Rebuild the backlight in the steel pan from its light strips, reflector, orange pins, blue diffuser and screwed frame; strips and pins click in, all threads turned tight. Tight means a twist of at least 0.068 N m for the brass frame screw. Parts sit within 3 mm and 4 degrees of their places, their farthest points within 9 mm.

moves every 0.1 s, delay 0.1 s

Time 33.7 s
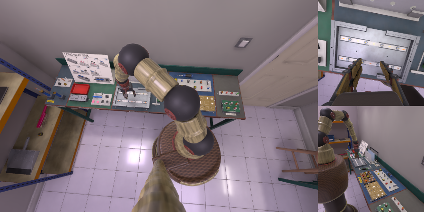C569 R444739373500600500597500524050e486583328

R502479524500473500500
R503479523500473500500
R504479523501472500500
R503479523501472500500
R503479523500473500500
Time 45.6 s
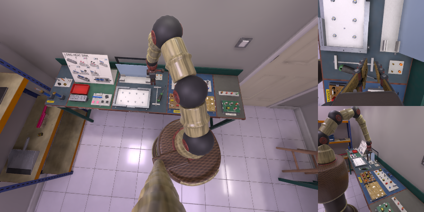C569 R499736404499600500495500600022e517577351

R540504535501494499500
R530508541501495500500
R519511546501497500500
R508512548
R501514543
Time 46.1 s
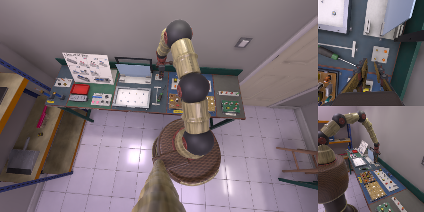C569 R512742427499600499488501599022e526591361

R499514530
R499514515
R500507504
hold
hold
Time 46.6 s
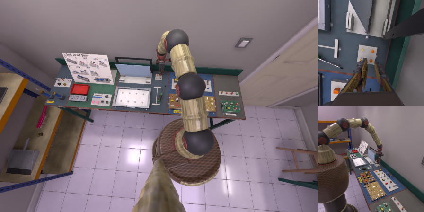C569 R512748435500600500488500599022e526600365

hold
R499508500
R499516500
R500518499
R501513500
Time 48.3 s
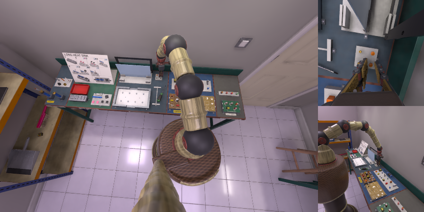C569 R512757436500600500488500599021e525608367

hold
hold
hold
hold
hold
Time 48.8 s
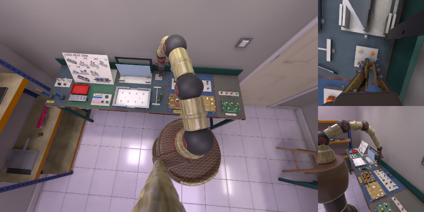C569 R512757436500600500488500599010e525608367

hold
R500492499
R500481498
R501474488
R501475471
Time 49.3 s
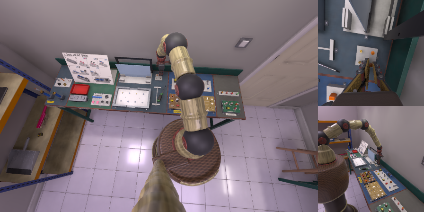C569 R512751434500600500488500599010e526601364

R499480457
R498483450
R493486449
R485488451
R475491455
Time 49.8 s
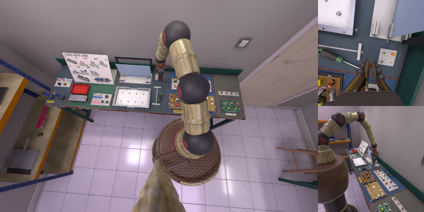C569 R508743410500600501488499599010e522583355

R466495460
R460497465
R457498468
R457498469
R457498470
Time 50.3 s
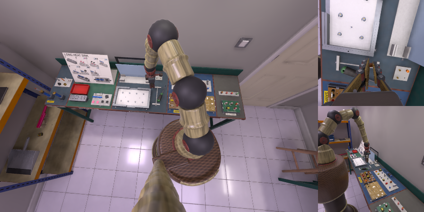C569 R487741391501600500488500599010e507578346

R457497470
R456498469
R459502472
R465508476
R476513483
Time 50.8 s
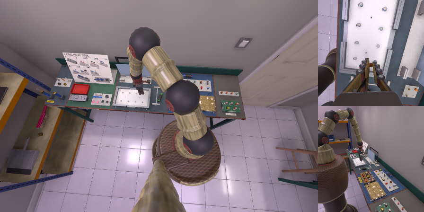C569 R464743377501600500488500599010e492580338

R489517491
R498514497
R501506499
hold
R501498499
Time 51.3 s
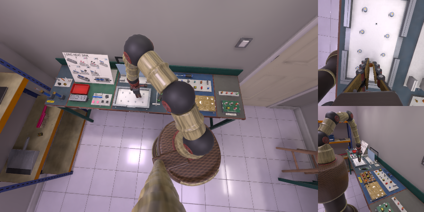C569 R461749374500600500488500599010e488584338

hold
R501500499500500502500
R502503499499500505500
R503505499499500508500
R504506499499500509500
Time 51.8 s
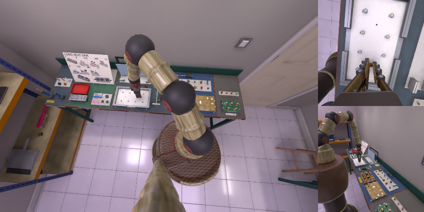C569 R461751374494600499488500599010e491585339

R504506499499500508500
R502506499500500505500
R501506499500500503500
R501506499
R501506499
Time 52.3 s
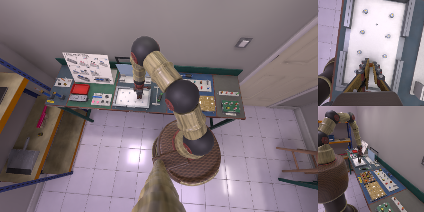C569 R461755374485599498488500599010e494589341

R501508498
R501511498
R502514497
R502513497
hold
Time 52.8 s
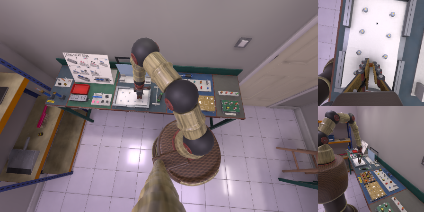C569 R460756375486599499488500599010e492591343

hold
hold
R502506498500500500500
R501500499
R501499499
R501498499501500500500
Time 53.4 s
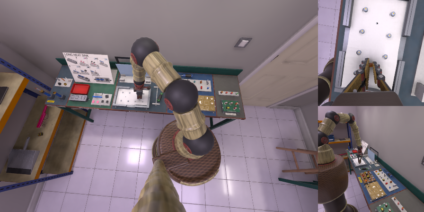C569 R461756374486599498488500599010e493590342

R500498499502500496500
R498498498502500491500
R498498498502500491500
R499498499501500495500
R500498499
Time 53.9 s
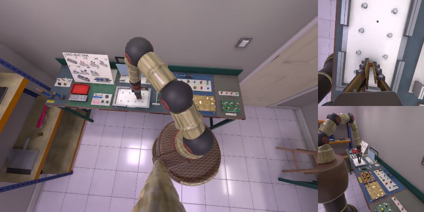C569 R461756374499600501488499599010e487589340

R500498499500500501500
hold
hold
R500498499500500500510
R500498499500500501505
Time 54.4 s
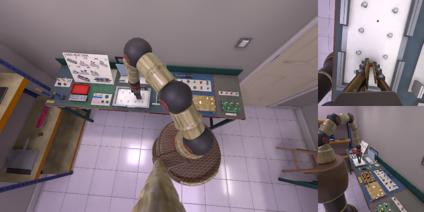C569 R461756373499600501488499599010e486589340

hold
hold
hold
hold
hold
hold
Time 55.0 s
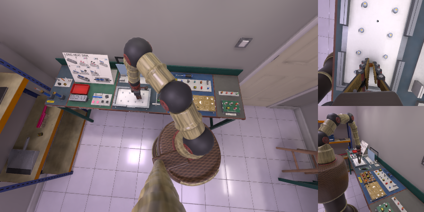C569 R461756373498600501488499599010e486589340

hold
hold
R502494500
R503484501
R508476506500500500507
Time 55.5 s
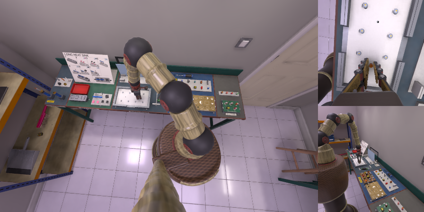C569 R461754374498600501488499599015e488587339

R519476517
R530481528500500499500
R535486534
R536489536
R536491536
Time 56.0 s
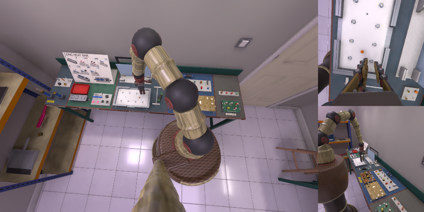C569 R473745386498600501488499599022e500581345

R536491536500500499500
R535491537
R532492540
R529496542
R525500544500500499500
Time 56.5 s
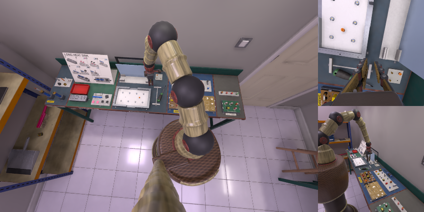C569 R491741407499600500488500599022e513584354

R521503547
R517505547501500499500
R515505545
R512506538
R509509524
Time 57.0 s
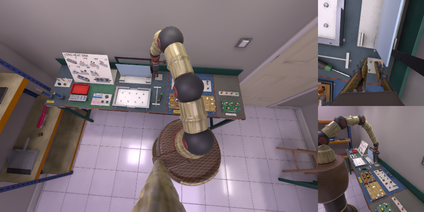C569 R501744432500600500488500599022e520598363

R505510511
R502505503
R500500500
hold
hold
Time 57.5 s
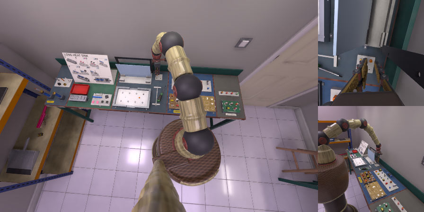C569 R503748437500600500488500599022e521602364

R501506499
R501513499
R501516499
R501513499500500500500
R501510499
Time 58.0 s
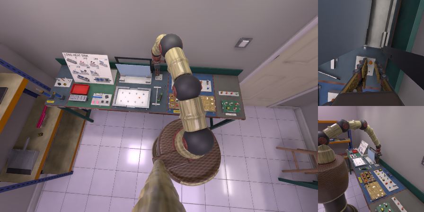C569 R503754437500600500488500599022e520608366

R501508499
R501504499
R501500499
R501500499500500500478
hold
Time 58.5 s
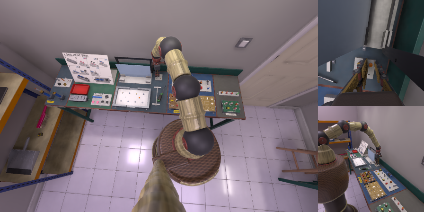C569 R503757437500600500488500599022e520610366

hold
hold
hold
hold
hold
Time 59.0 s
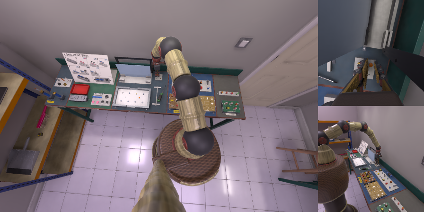C569 R503757437500600500488500599012e520610366

hold
hold
hold
hold
hold
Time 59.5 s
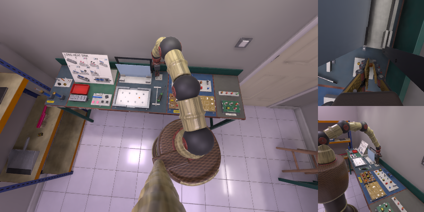C569 R503757437500600500488500599010e520610366

R501496499
R501487498
R501477495
R500474481
R500478465
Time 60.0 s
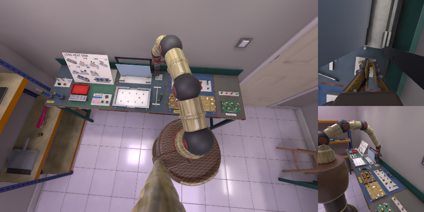C569 R503751435500600501488499599010e520602363

R499481455
R497484451
R489488451
R480490454
R469492462
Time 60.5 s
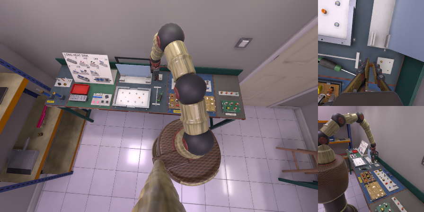C569 R498743411500600501488499599010e515584354

R461495469
R455497474
R453498477
R453498479
R454498479
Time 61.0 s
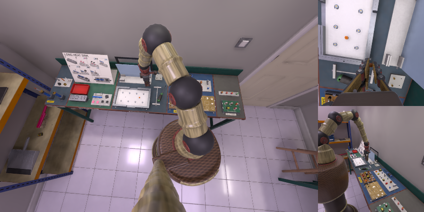C569 R476742396501600500488500599010e500583346

R454498479
R454498478
R453498478
R453498479
R453498479
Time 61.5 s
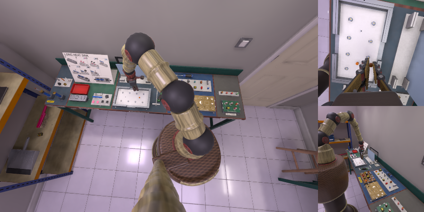C569 R450742386501600500488500599010e485586337

R455498479
R461504481
R469511485
R482516491
R493516497
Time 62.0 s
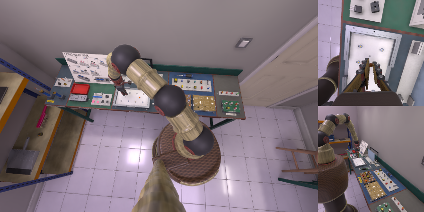C569 R429745377501600500488500599010e474593332

R500509500
hold
hold
R501498498
hold
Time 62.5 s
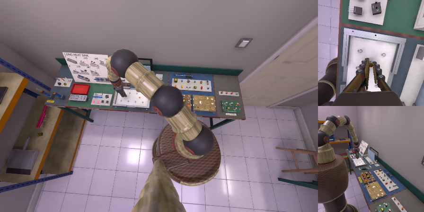C569 R428749377500600500488500599010e473595332

hold
R502501500500500503500
R503504500499500506500
R503506499499500508500
R503506500499500507500
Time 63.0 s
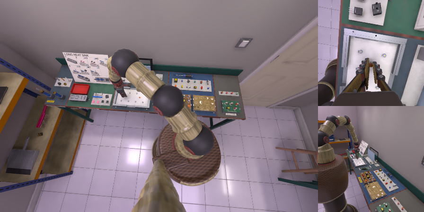C569 R428751377495600499488500599010e476595334

R502506500500500505500
R501506500500500503500
R501506499
R502505499
R501506499
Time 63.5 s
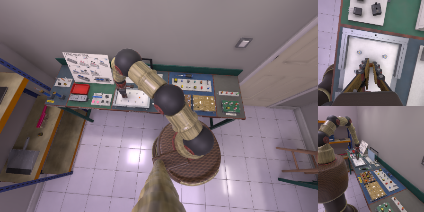C569 R428755377489599499488500599010e476598335

R501509498
R502511498
R502512498
hold
hold
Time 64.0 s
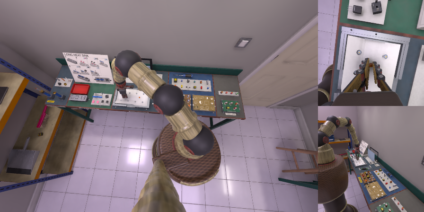C569 R427756378489599499488500599010e474600337

hold
R502505498500500500500
R501500499
R501498499
R501498499501500500500
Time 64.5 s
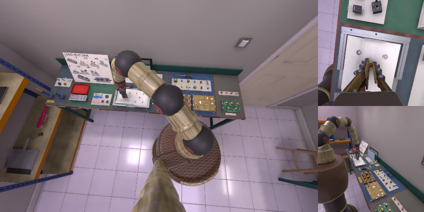C569 R428756377490599498488500599010e475599336

R499498499501500495500
R498498499501500491500
R499498499501500493500
hold
hold
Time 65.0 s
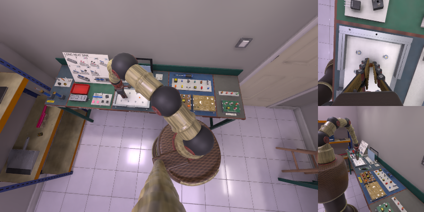C569 R428756377500600500488500599010e473601334

R501498499500500501510
R501498499500500500505
hold
hold
R501496499
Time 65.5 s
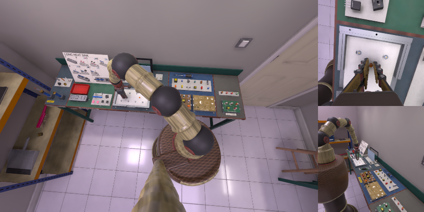C569 R427756377500600500488500599015e472601334

R501487500
R502476501500500500509
R506465509500501500500
R511460518500503500500
R515461527500504500500
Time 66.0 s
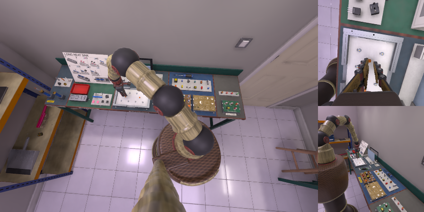C569 R430743381500600500490500599015e477591334

R518465533500505500500
R519467536500505500500
R518467535500505500500
R518467534500506499500
R519466534500506499500
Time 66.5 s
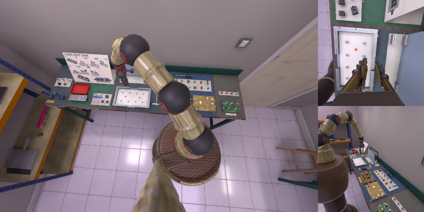C569 R439726399500600499500501600024e487583338

R519466535501505500500
R519467535501505500500
R516470537500504499500
R513472540500503499500
R509479542
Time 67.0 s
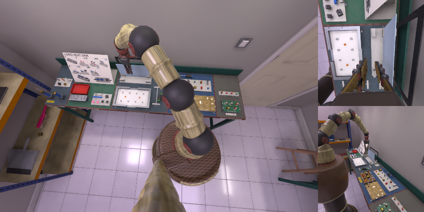C569 R447709420500600500508500600024e494581345

R506486540
R504497530
R503504519
R502504508
hold
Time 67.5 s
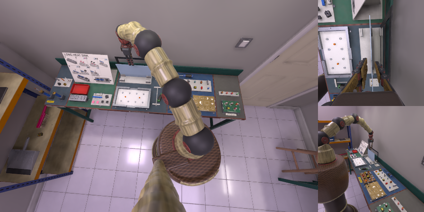C569 R449708433501600499508501600024e496591351

hold
hold
hold
hold
hold
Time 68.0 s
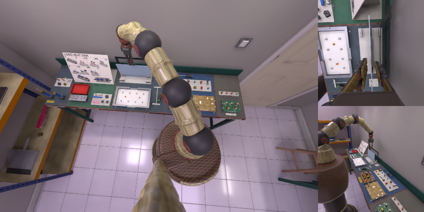C569 R449708434501600500508500600024e496591351

R502498499
hold
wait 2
R502507498500501501492
R502515498
R502518498500500500500
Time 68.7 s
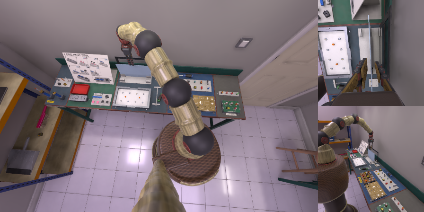C569 R449710434500600500509500600024e496592352

R501513499
R501507499
R502500499501500500479
hold
hold
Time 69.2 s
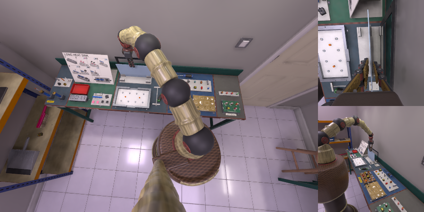C569 R449716433501600500508500600009e495595352

hold
hold
R501498499
hold
hold
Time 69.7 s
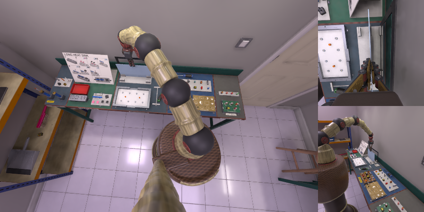C569 R449716434500600501508499600001e495595352

R501496498
R501487498
R501476496
R501470488503500500500
R501473477507500500500
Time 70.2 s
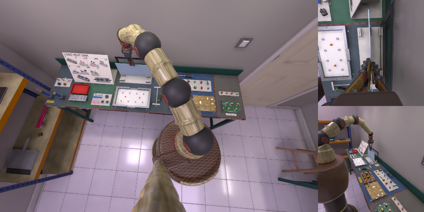C569 R449710432500600502508498600001e496587348

R499481464513500499500
R498490454517500498500
R498497450518500498500
R497498453518500498500
R498502457516500498500e486487468
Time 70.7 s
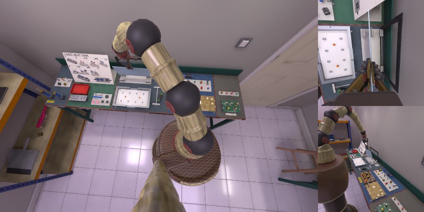C569 R447704412502595530508470595001e494565328

R499506462515500498500e484496473
R499510464515501499500
R499514462516501499500
R499515460518500499500
R499518457519500499500
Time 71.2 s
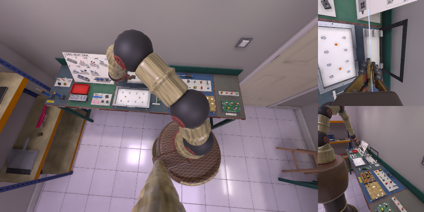C569 R446710391505582557507442582001e487567310

R498520454520500499500
R498522453522500499500
R498526455523500499500
R498531460523500498500
R499535468522500498500
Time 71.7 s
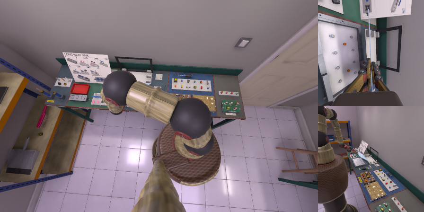C569 R443723368508552585505415552001e471592293

R500537474521499499500
R501536477520499499500
R502535478519499499500
R502527482515499499500
R501518487510499500500
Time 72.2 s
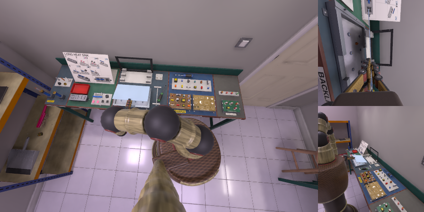C569 R443743355509517598501401517001e460631281

R501508493505500500500
hold
Re508507498
R501498500e508505499
hold
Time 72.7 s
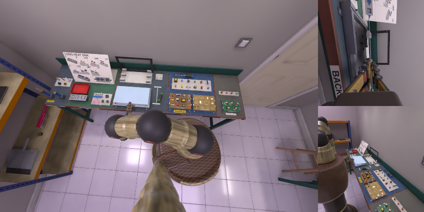C569 R443747353508511599501401511001e461637279

hold
R501498499501500500500
hold
R501502499502500500500
R500509498504500500500
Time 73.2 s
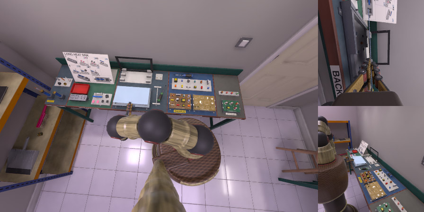C569 R443746353508510599501401510001e461638279

R500514497505500500500
R500513497
R501510499502499500500
R501506501502499500500
R502504501503500500500
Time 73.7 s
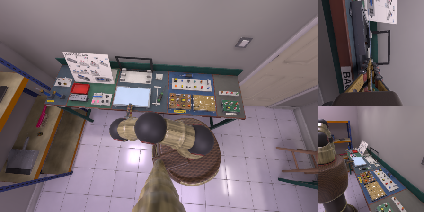C569 R443754352508504600500400504001e461649278

R501504500504500500500
R501504500504500500500
hold
hold
hold
